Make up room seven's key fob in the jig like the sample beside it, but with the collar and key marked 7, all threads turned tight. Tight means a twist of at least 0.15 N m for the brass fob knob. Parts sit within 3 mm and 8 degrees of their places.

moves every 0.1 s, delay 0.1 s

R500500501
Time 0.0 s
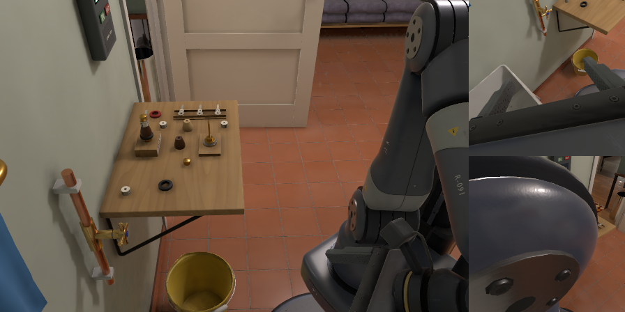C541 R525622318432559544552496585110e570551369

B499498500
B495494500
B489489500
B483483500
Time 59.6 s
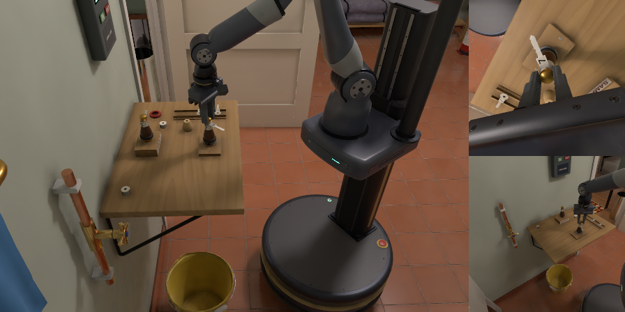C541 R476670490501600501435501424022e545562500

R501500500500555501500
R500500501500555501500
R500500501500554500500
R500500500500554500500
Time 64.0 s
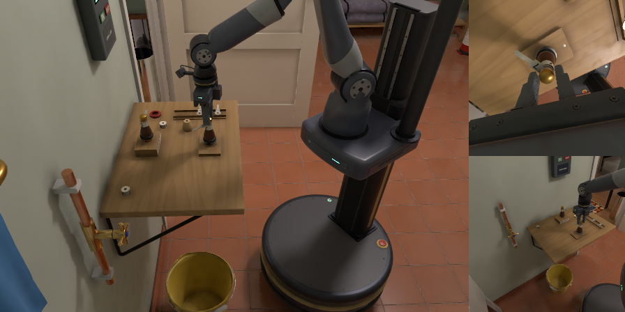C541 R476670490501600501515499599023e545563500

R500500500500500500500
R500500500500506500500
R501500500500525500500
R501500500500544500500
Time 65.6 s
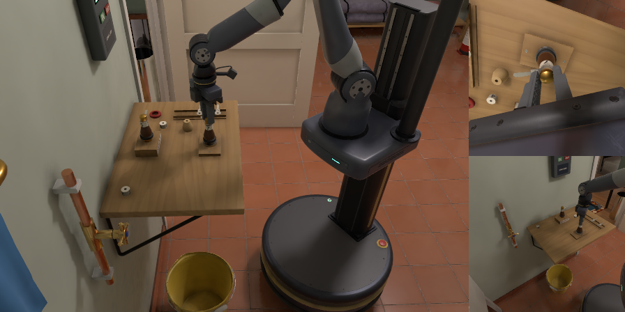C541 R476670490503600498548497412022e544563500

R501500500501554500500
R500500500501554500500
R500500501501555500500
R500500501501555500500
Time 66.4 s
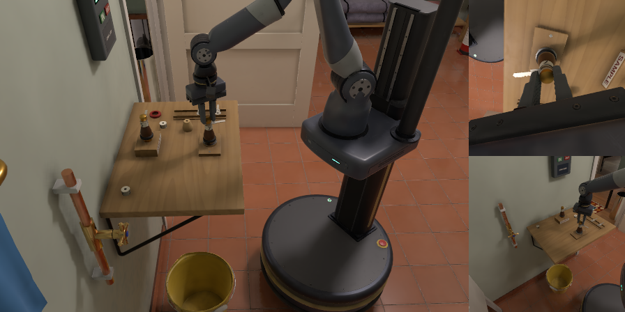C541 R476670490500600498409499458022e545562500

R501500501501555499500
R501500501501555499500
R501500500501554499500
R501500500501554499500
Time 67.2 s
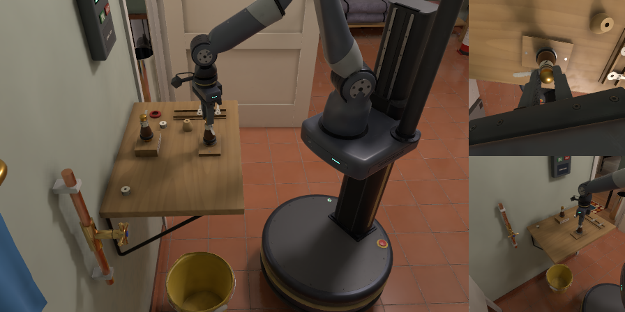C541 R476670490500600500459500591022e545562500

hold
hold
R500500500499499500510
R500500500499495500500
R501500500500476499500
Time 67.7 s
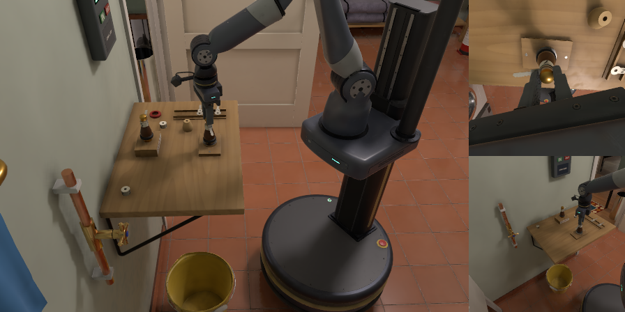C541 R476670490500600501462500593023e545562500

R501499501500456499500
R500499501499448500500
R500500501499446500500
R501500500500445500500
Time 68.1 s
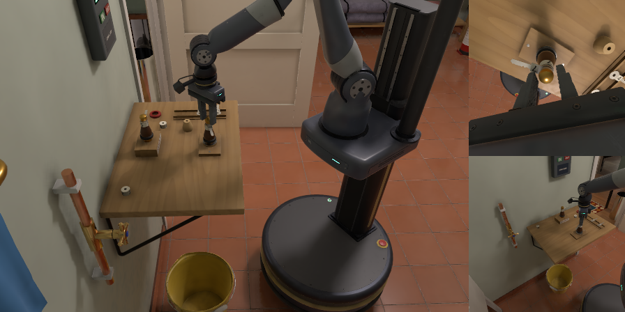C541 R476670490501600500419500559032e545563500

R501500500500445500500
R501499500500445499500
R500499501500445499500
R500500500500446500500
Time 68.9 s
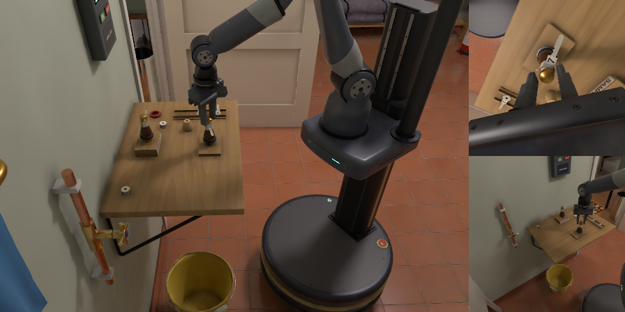C541 R476670490500600502448501415032e545563500

R501500501500445500500
R501499500500446499500
R500499500500445499500
R500500500500446500500
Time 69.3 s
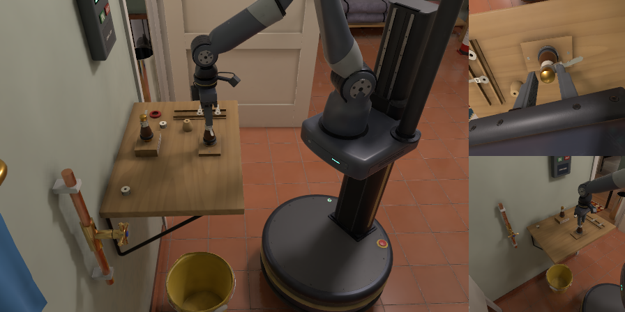C541 R476670490500600502528502404032e545562500

R500500500500446500500
R500499500500446499500
R501499501500446499500
R501500501500445499500
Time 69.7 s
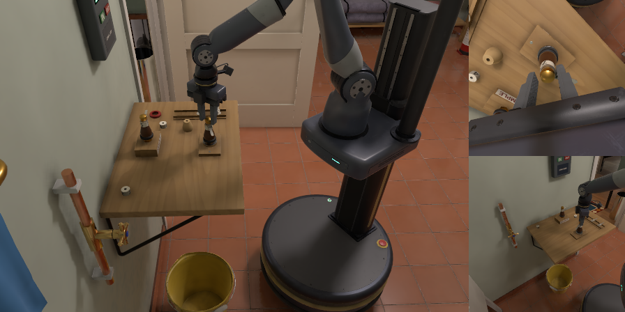C541 R476670490499600501589501455032e545562500

R501500500500446500500
R500500500499445500500
R500499500500445499500
R500499500500446500500
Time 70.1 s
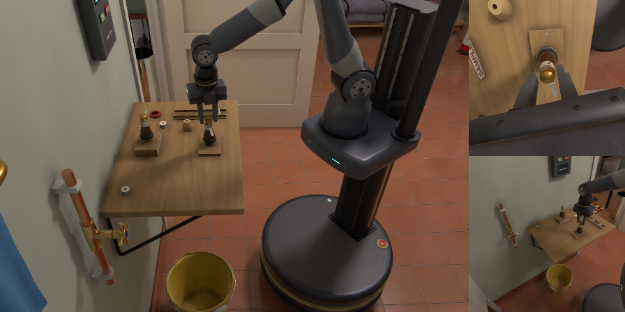C541 R476670490499600500593500536032e545562500

R501500500500445500500
R501500501500445500500
R501500500500449499481
R501499500500469499500
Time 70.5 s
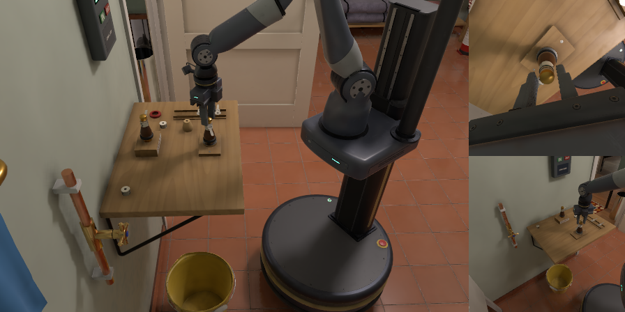C541 R476670490500600500537500593032e545562500

R500499500500490500500
R500500500500501500500
R501500500500507500500
R501500501500525501500
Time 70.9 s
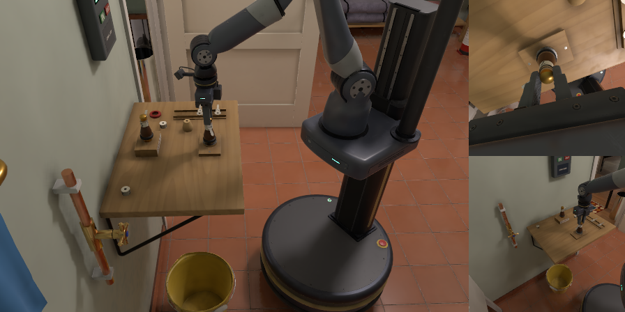C541 R476670490500600500512499599022e545563500

R501500501500544501500
R500500500500553501500
R500500500500554501500
R500500500500554501500
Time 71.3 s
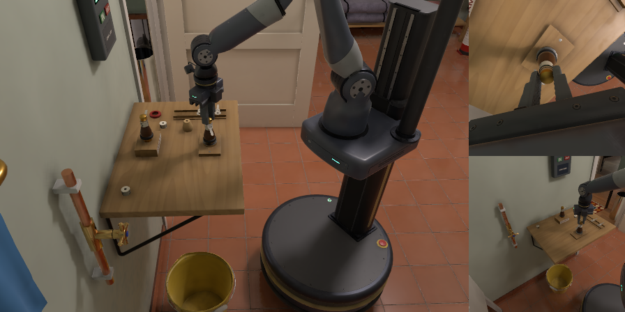C541 R476670490500600501562500578021e545562500

R500500500499554501500
R500500500499555501500
R499500500500554501500
R499500500500554501500
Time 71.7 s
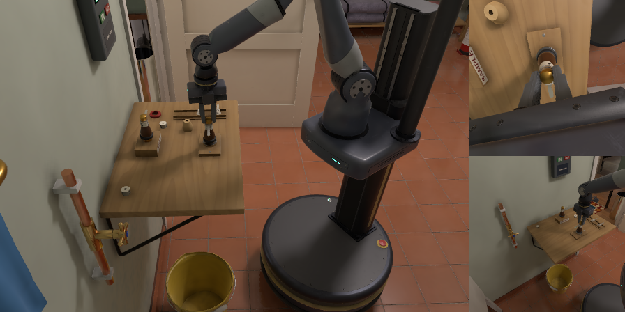C541 R477670490500600501600500507021e545562500

R499500501500555501500
R500500501500554501500
R500500501501554501500
R500500501501554501500
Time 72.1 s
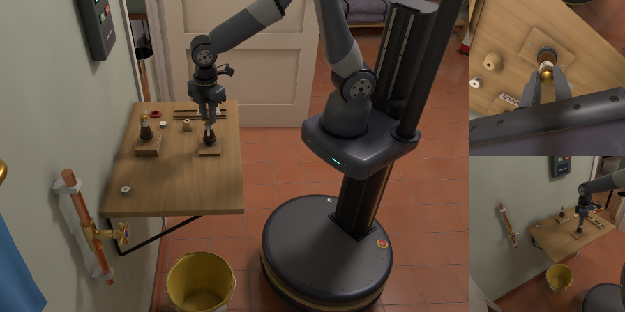C541 R476670490500600500573500432021e545563500

R500500501501555501500
R500500501501554501500
R500500501501554501500
R500500501501554501500
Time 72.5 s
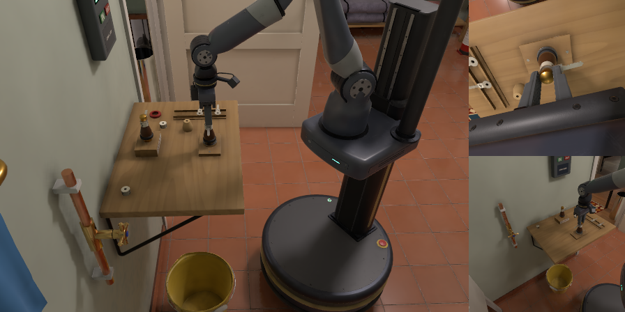C541 R476670490501600501500501400021e545563500

R500500501501555501500
R500500501501555501500
R501500501500554500500
R501500501500554500500
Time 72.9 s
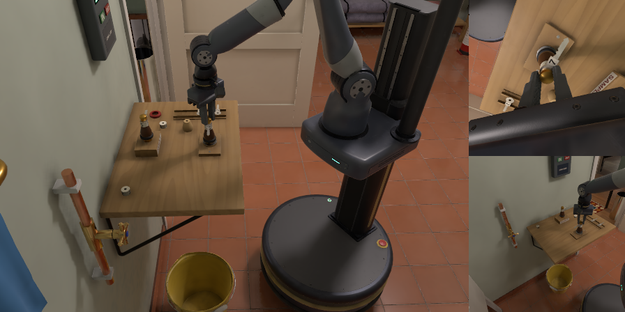C541 R476670490500600501427501432021e545563500

R501500500500555501500
R501500500500555501500
R500500500500554501500
R500500500500554500500
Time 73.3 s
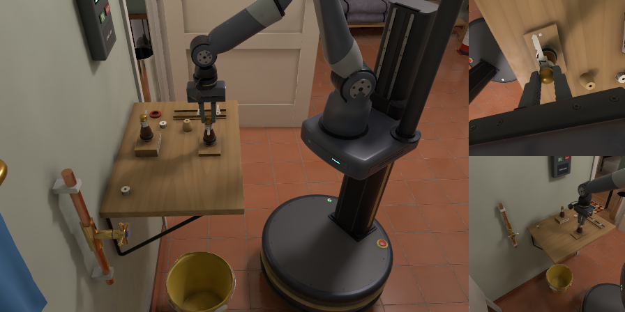C541 R477670490501600501400501508021e545563500

R500500500500554501500
R500500501500554501500
R500500501500550501500
R500500501501532501500
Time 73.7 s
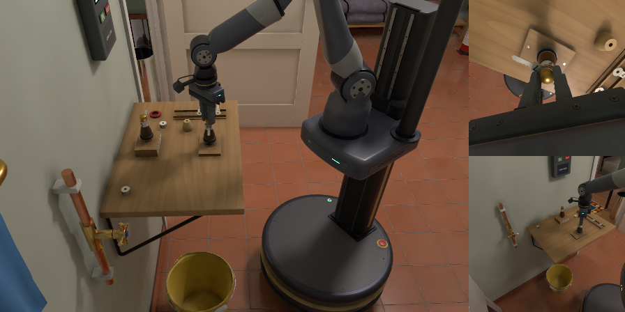C541 R477670490501600500437501578021e545563500

hold
hold
hold
R500500501500499500511
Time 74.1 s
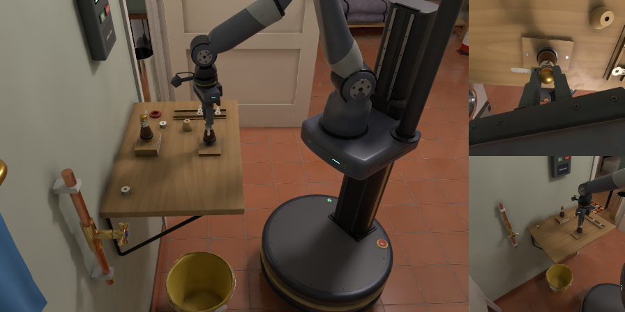C541 R476670490501600500462501592021e545563500

R500500501500495500500
R500500501501476501500
R501499500500456501500
R501499499500447500500
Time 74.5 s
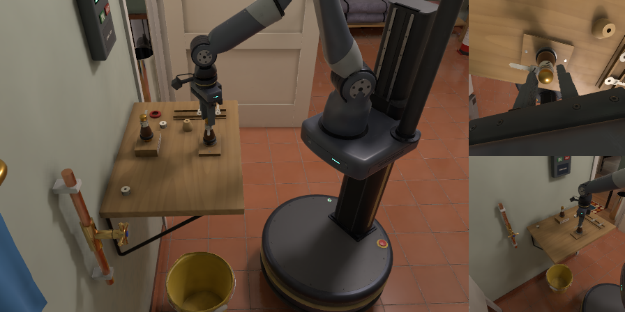C541 R476670490500600500440500580032e545563500

R500500500500445500500
R500500500499445500500
R500500501499445500500
R501499501500445500500
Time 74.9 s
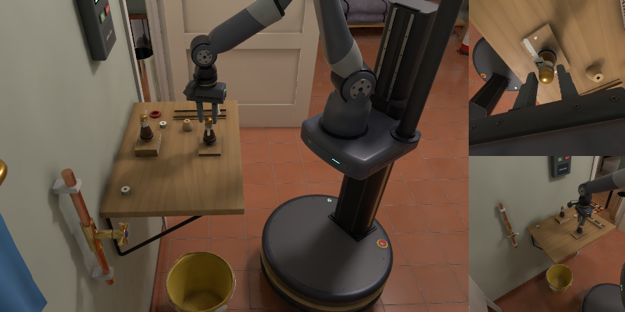C541 R476670490500600500401500510032e545563500

R501499500500445500500
R501500500499445500500
R500500500499445500500
R500500500499446500500
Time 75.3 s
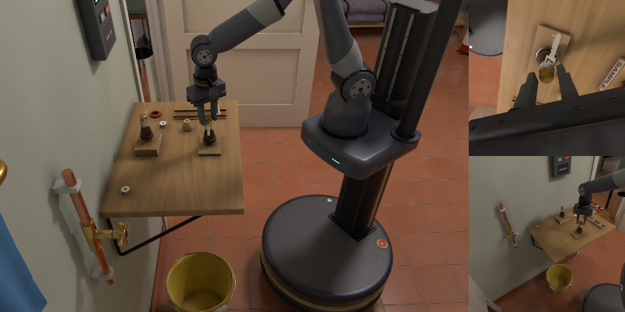C541 R476670490500600499426500433032e545563500

R501499500500445500500
R501499501500445500500
R501499500499445500500
R500500500499445500500
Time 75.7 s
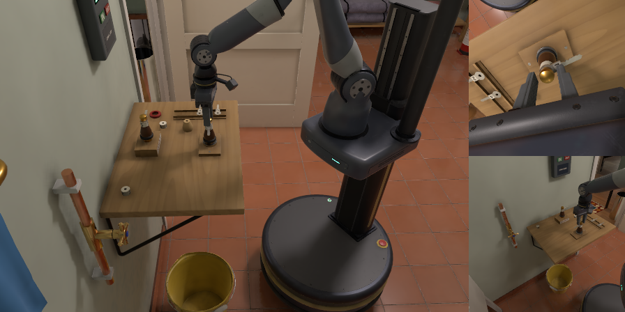C541 R476670490501600499499499400032e545563500

R500500501500445500500
R501500501500445500500
R501499500499445500500
R501499500499445500500
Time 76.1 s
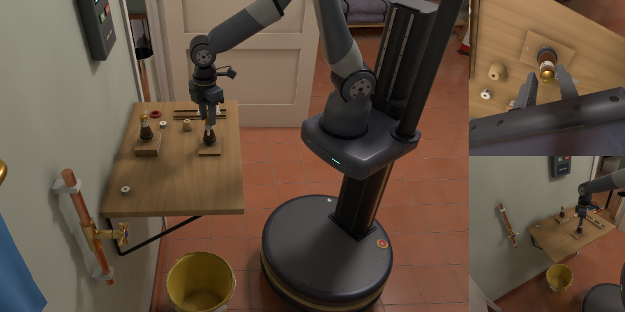C541 R476671490501600500573499432032e544563500

R500499500500446501500
R500500500500446501500
R501500500499445500500
R501500501499445500500
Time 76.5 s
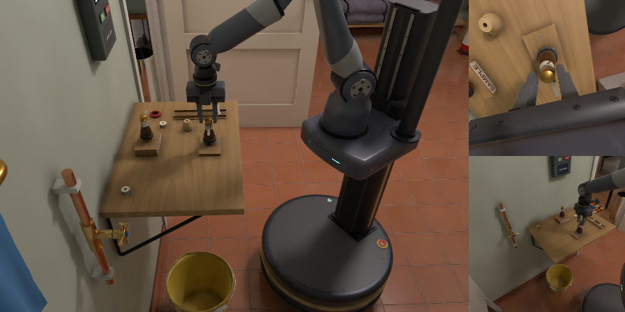C541 R476670490501600500600499508032e545563500

R500499501500449500480
R501499501500469500500
R501500500
R500500500500501500500
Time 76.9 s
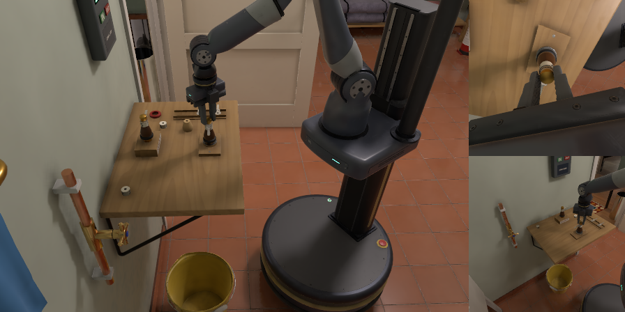C541 R476670490501600500579499562023e544563500

R500500500500506500500
R501500500500525500500
R501500500500544500500
R500500500500553500500
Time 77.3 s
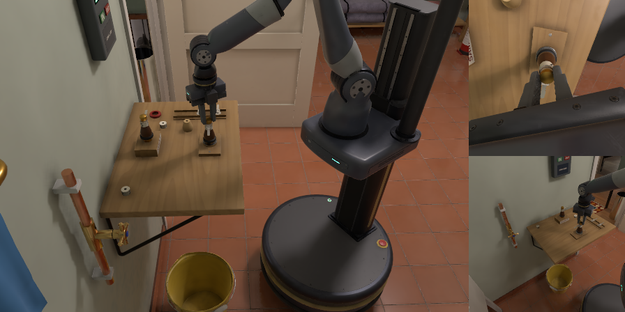C541 R476670490501600500592499539022e544563500

R500500500501555500500
R500500500501555500500
R500500500500554500500
R500500500500555500500
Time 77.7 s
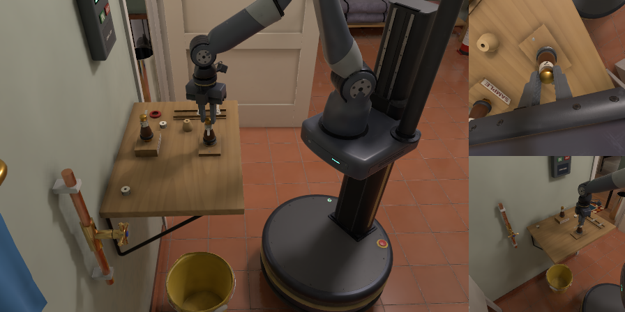C541 R476670490501600500591499459022e544563500

R500500500501555500500
R500500500501555500500
R500500501500555500500
R500500501500554500500
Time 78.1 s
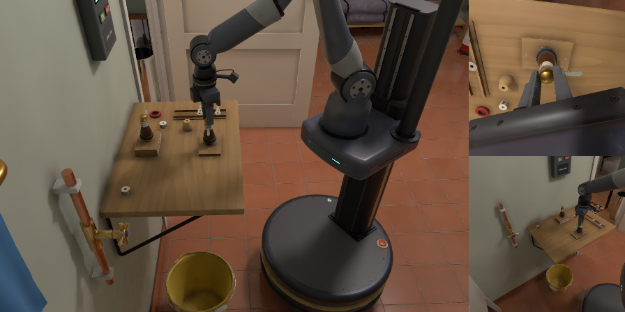C541 R476670490501600499531499405022e544563500

R501500501501555500500
R501500500501555500500
R501500501501555500500
R500500501501555500500
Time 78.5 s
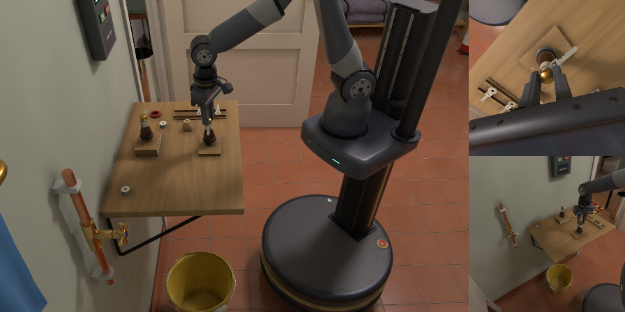C541 R476670490500600499451499413022e545563500

R500500501501555500500
R501500501501555500500
R501500501501555500500
R501500501500555500500
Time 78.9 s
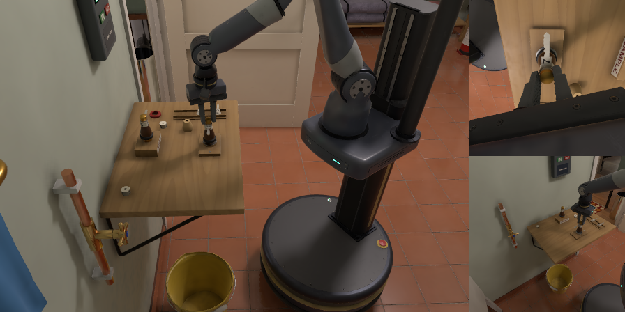C541 R476670490500600500403500477022e545563500

R501500500500555500500
R501500500500555500500
R500500500500555499500
R500500500500555499500
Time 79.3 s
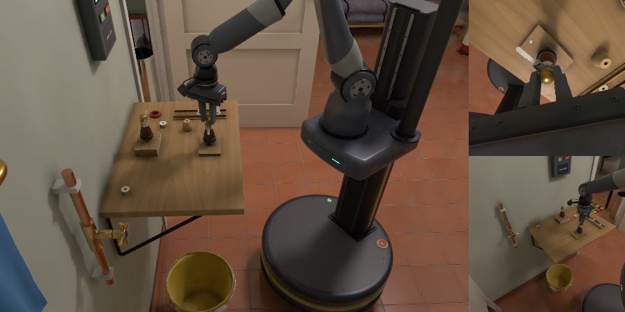C541 R476671490500600500417500556022e545562500

R501500500500551500500
R501500500500532500500
R501500500500511500500
hold
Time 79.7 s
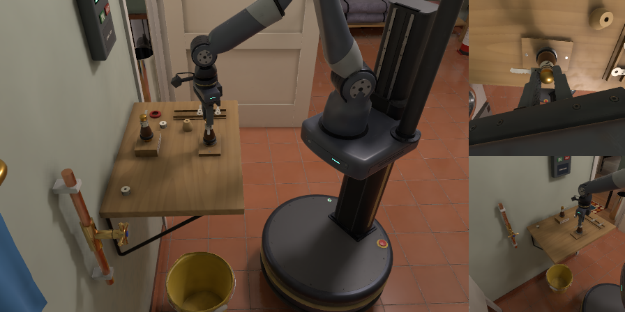C541 R476671490500600500463500593022e545563500

hold
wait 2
R500500500500499500510
R500500500500495500500
R500500501500477500500
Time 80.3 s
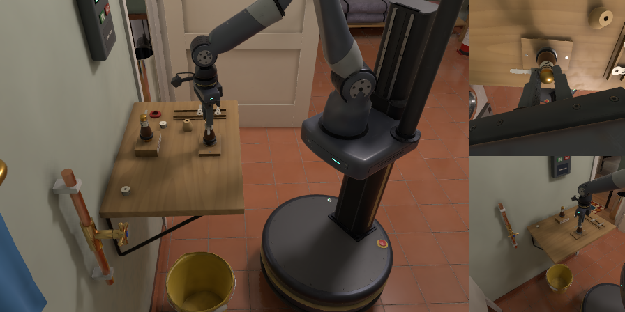C541 R476671490500600500462500593026e545563500

R501500501499458499500
R501499500499449499500
R500499500500448500500
R500499500500447500500
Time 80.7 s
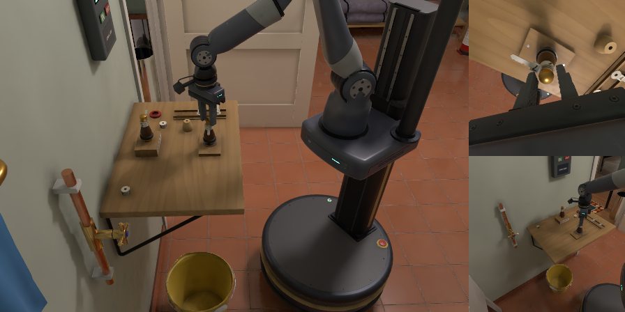C541 R476671490501600500420501561032e544563500

R501500501500447500500
R501500501499447500500
R501499500499448500500
R500499500500447500500
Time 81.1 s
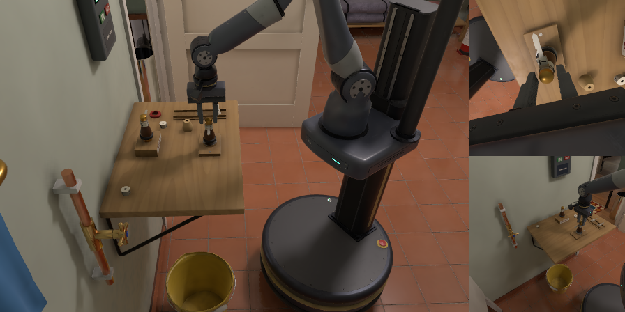C541 R476671490500600500401501485032e545563500

R500499500500447500500
R500500500500447499500
R501500501500448499500
R501499501500448500500
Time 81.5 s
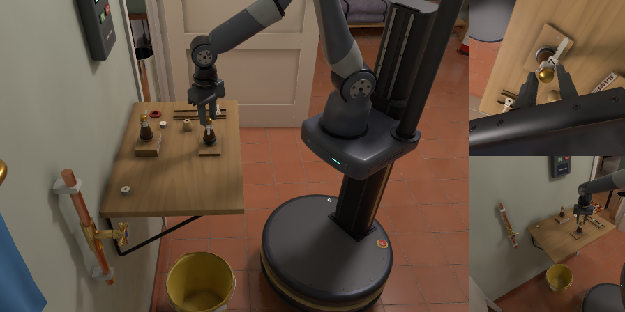C541 R476671490500600501442501419032e545563500

R501499501500447500500
R500500500500448500500
R500500500499447500500
R501499500500447499500
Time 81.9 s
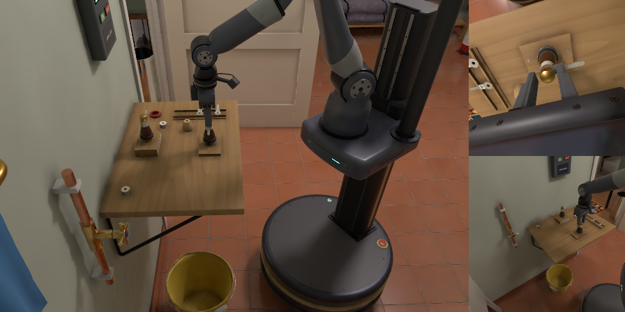C541 R476671490500600501517501402032e545563500

R501499500500448500500
R500500500500448500500
R500499501500447500500
R500499500500447499500
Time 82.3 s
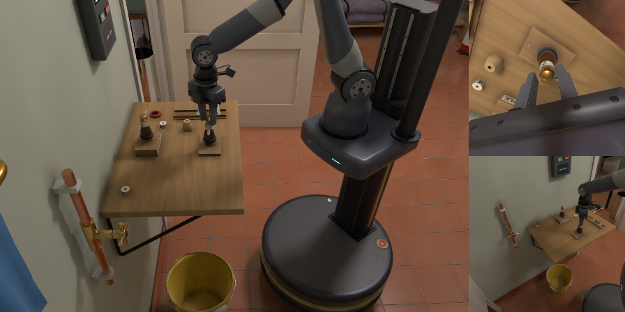C541 R476671490500600501583501444032e545563500

R501499500500452499500
R501500500500470500500
R501500501500489500500
hold
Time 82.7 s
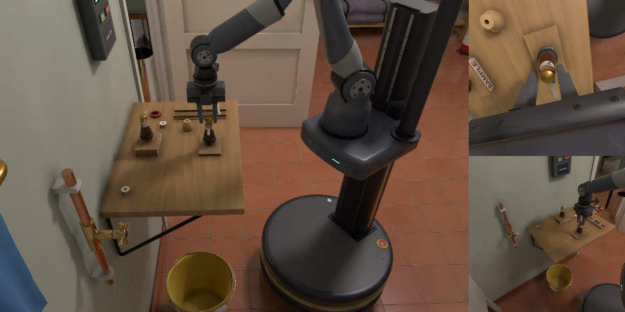C541 R476670490500600501600500505032e545563500

hold
R500502500
R500504500
R501504500
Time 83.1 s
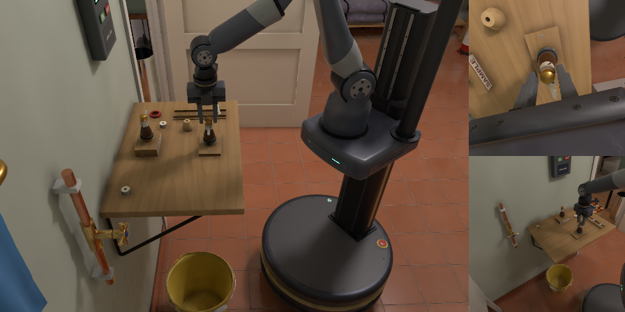C541 R476671490500600501600500507032e544563500

R501503500
hold
hold
R501500501499500501481
